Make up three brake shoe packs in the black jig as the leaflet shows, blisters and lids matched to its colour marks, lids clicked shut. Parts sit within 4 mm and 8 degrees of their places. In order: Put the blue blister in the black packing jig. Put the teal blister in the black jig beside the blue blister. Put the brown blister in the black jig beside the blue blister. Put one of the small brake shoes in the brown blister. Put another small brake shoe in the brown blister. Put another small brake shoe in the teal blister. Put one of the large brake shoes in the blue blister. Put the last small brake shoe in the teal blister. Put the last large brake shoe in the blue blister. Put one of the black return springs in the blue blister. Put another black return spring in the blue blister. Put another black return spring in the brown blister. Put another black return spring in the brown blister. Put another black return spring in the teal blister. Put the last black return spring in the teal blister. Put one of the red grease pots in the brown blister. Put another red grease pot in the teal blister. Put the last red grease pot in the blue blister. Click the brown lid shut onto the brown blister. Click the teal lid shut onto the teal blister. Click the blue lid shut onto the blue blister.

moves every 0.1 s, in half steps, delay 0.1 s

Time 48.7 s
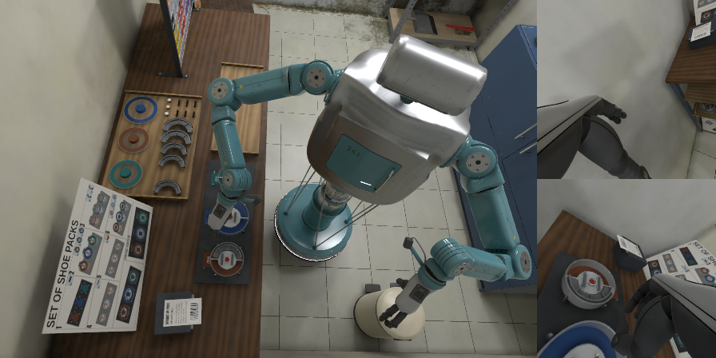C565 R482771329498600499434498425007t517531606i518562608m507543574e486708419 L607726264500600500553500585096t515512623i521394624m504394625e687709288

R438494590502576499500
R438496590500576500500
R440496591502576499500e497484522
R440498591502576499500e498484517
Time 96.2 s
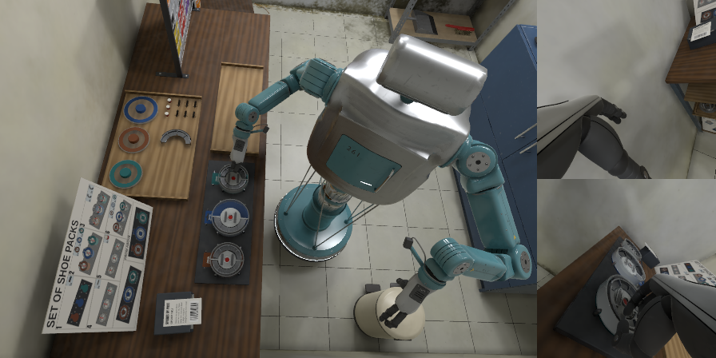C565 R496784392487598489477486404006t517531607i518559608m507544565e559733467 L607726264500600500553500585096t515512623i521394624m504394625e687709288

Rm499500506
Rt500501500m499500505
Rm500500505
Rm500500502
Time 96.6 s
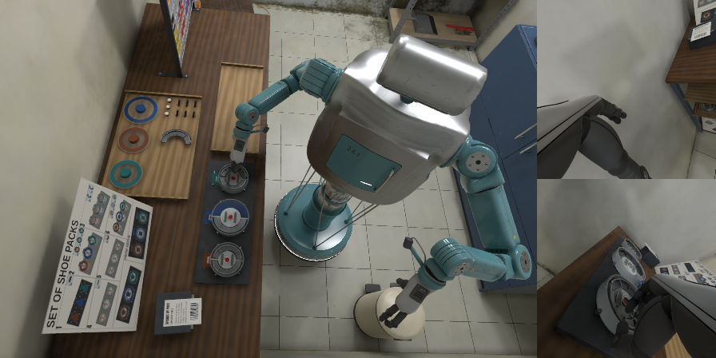C565 R496784392487598489477486404007t517531607i518563608m506544573e559733467 L607726264500600500553500585096t515512623i521394624m504394625e687709288

Rm500500502
Rt500501499
Ri500499500
R499498493i500495500
R498496484t500499500
R497494480i500495500
R497494477i500495500
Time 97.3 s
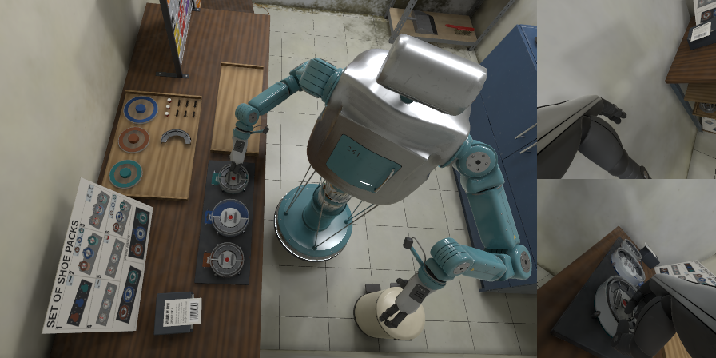C565 R496783390487598488477486404005t517531606i518559608m506544574e558734466 L607726264500600500553500585096t515512623i521394624m504394625e687709288

R498496484i500495500
Ri501495500
Rt500501500i500499499
R500500500t501505499i501497498m500500499
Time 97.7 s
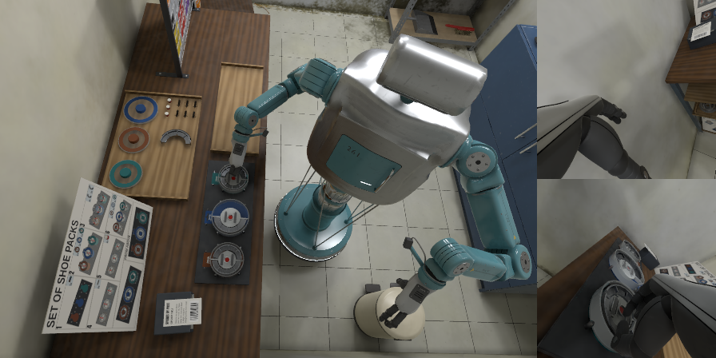C565 R495782388487599489477486404003t517531606i519554608m506544574e557735465 L607726264500600500553500585096t515512623i521394624m504394625e687709288

Rt500503500i500497500m500500501
Rt500505500m500500501
Rt500504501m500500501
R500508500t500504500
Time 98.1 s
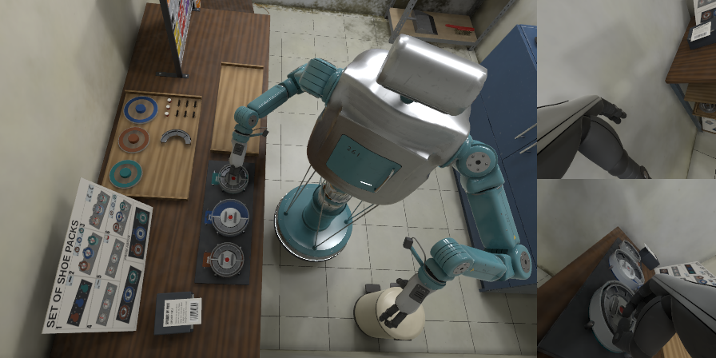C565 R495782388487598489477486404000t518534606i519551608m506543575e557735465 L607726264500600500553500585096t515512623i521394624m504394625e687709288

R500518500t500504500
R500518500t500505500
R498512501
R495512504t500501500i500499499
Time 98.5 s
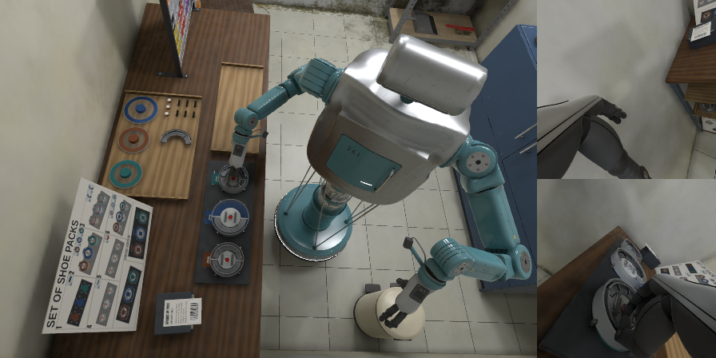C565 R495785388487598488477486404000t517539606i519551608m506543575e557735464 L607726264500600500553500585096t515512623i521394624m504394625e687709288

R491510505t501505497i501494496m500500498
R491508505t501509494i502490493m500500497
R492504503t502512492i503487491m500500497
R498494501t501508495i502491494m500500497
